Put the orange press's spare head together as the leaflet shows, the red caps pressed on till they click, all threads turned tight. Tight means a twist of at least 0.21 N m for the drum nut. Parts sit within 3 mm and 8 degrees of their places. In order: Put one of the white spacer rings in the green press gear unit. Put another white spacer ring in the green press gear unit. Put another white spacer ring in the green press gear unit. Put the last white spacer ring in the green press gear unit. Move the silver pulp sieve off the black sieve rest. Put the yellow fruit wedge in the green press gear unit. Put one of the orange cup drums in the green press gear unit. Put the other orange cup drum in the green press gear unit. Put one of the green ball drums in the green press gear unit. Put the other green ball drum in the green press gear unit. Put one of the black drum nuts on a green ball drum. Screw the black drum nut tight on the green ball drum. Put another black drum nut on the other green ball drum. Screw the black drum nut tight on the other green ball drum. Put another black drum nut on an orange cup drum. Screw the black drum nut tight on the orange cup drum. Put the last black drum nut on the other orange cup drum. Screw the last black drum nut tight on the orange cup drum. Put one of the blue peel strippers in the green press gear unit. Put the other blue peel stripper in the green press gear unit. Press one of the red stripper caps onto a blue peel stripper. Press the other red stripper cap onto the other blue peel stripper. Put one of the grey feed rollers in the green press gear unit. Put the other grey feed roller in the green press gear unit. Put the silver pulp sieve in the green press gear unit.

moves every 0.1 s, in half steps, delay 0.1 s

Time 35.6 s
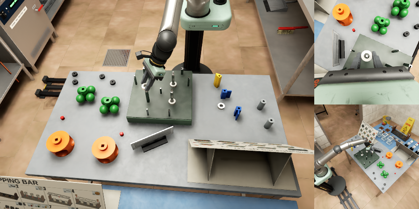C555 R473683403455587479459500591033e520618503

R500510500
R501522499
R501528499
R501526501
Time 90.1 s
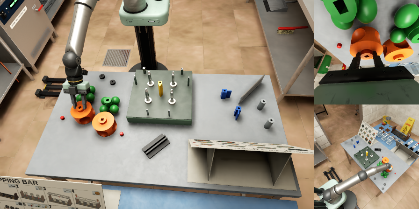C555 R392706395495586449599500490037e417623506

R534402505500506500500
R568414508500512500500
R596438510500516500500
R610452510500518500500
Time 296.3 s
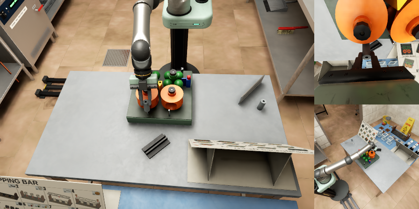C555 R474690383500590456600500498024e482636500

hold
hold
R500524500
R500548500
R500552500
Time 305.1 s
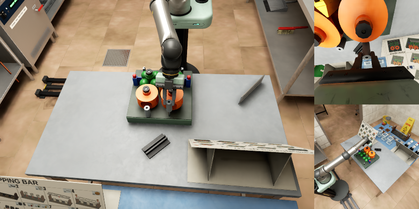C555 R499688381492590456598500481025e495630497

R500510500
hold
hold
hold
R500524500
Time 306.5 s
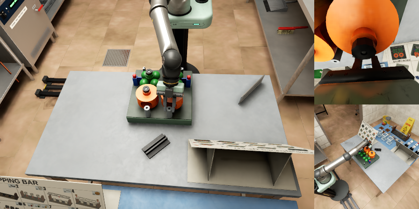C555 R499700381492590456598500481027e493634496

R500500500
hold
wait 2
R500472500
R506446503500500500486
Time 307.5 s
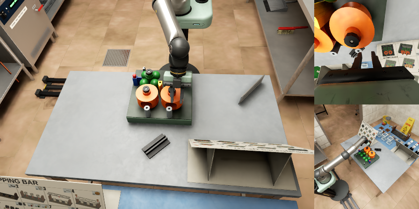C555 R513688387495592460599500488028e496625498

R615512548513482498500
R615518551514482500500
R614524549513482501500
R612524548513484501500e539502491
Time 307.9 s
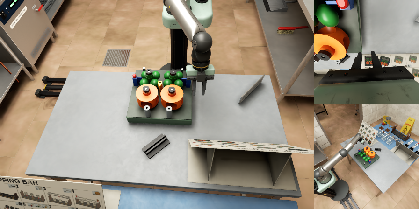C555 R538692398499595469600501501028e504621498

R611526549514484503500e542508488
R611528549514482503500e548510488
R612526548513482501500e554512488
R612526548513484501500e558516489
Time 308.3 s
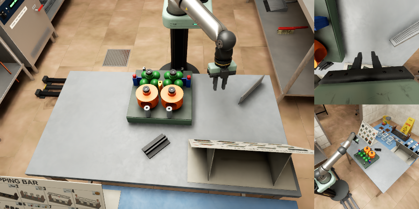C555 R560697407501597477599502513028e511622496

R611526549513484501500e561520489
R611526549513484501500e565524491
R610526548513484501500e569530492
R605524547511484503500e572532495
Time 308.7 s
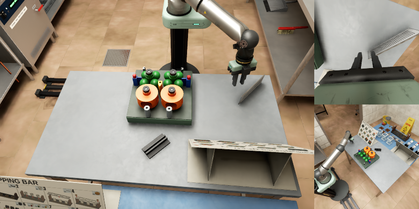C555 R585703418502599487597501525028e525626494

R584520537510486501500
R560514527507490501500
R531508514
R513502504501498499500
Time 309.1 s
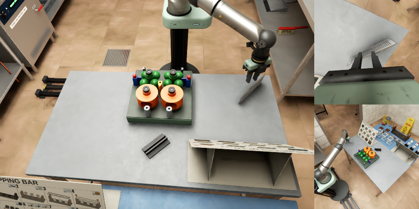C555 R602706425502600494594501534028e540633493

R501500501
R500500500500500500500
hold
hold
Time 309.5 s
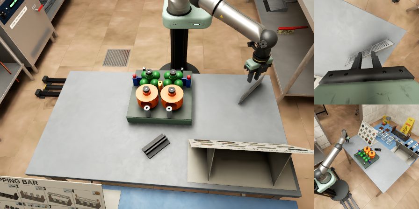C555 R603706425502600494594500534028e540633493

hold
R501502499500514500500
R501502496503532500500
R501504493503548500500
R503506491503560500500
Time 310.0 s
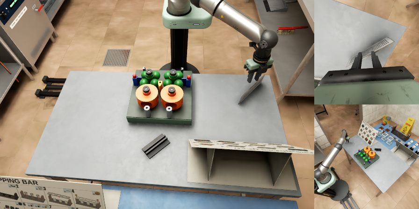C555 R603707424501600495598500518028e542634493

R503506491504566499500
R506506491503568497500
R504506490501568499500e520520497
R503506491503568500500
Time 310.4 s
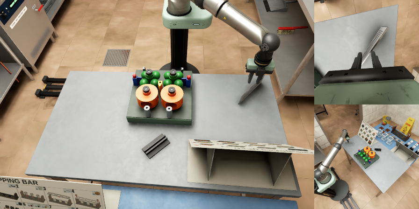C555 R603708422500600497595499468028e547637493

R501508493504566499500
R503508494503558500500
R503520494503538500500
R503530497500516500500
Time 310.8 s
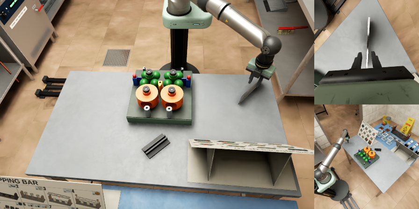C555 R604710421500600500571500429028e552642494

R500524497500506500500
R499510499500502500472
R501506499
hold
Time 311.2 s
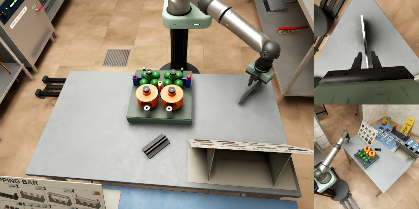C555 R604714420500600500567500426004e552644493

R500500500
hold
hold
R500480500
R500460500
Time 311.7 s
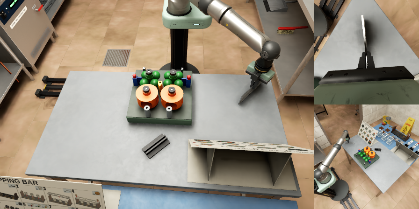C555 R604714420500600500567500426003e552644493

R496444501
R486438503500502500500
R452440512500510500500
R415444521500518500500e401410504
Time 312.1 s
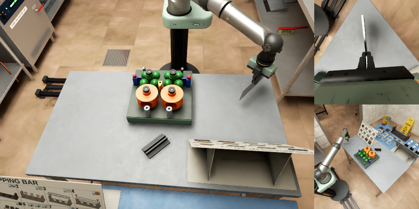C555 R603704421500600500567500426003e551637494

R394444526501522499500e390410513
R396446527501524499500e400416525
R397446528500524500500e411424534
R394446526500522500500e420430539
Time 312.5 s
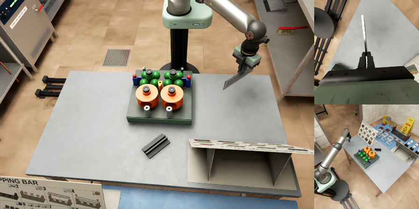C555 R582692426500600500554500416003e529618498

R393448527503522500500e427436543
R394448526503522500500e433442546
R394448526501524501500e437448550
R393448527500524500500
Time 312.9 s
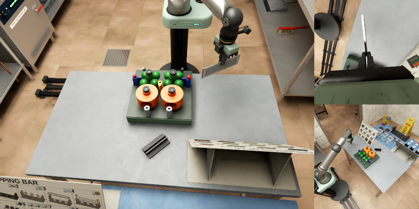C555 R556679433500600500537500407003e509600511

R393456527500522500500
R390468527501524501500
R387494527501524501500e453474546
R387520527500524500500e450484540
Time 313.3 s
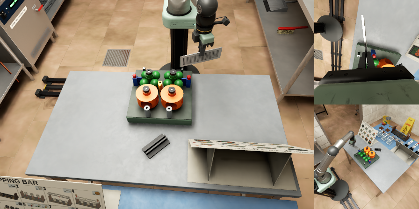C555 R532670439500600500519500402003e498591523

R387534527500524500500e454488536
R393538527500524500500e459492530
R393540527500524500500e461496526
R399540524500522500500e462502522
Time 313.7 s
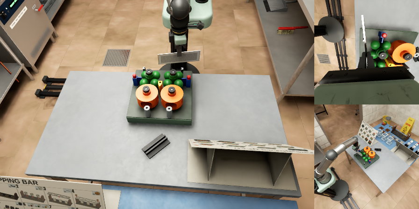C555 R508678445500600500500500400003e489590530

R427540518500516500500
R459540510500510500500
R483526503
R493510502
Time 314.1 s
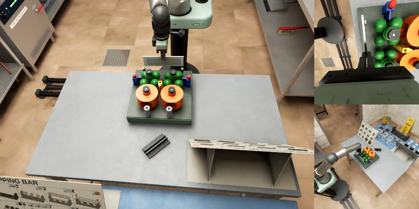C555 R494686449500600499490500400003e484591531

hold
hold
R500500500
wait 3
R501498501501500496500
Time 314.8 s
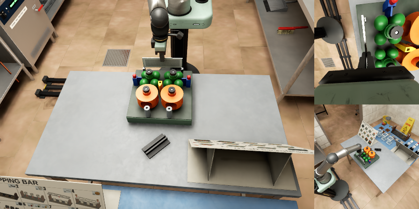C555 R493688449500600500490500401003e484591531

R501500501500500492500
R500504500500500492500
R500508500
R500510500
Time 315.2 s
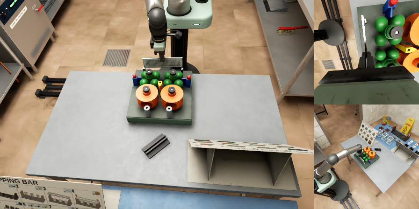C555 R493688449505600500490500401003e482592531

R497508500
R494504500
R493502502
R496502501500500503500
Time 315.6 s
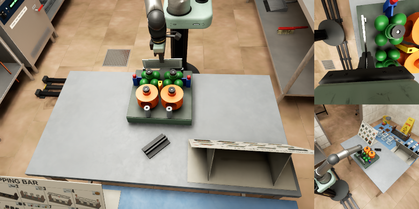C555 R493690449505600500490500401003e482593531

R500504500500500506500
R501506499500500506500
R503506500500500506500
R503506500
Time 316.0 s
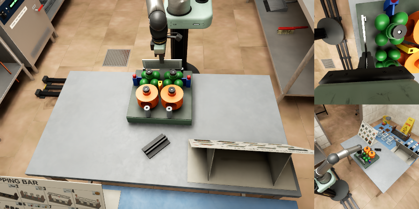C555 R493691449502600500490500401003e483593530

R503506500500500503500
hold
hold
hold
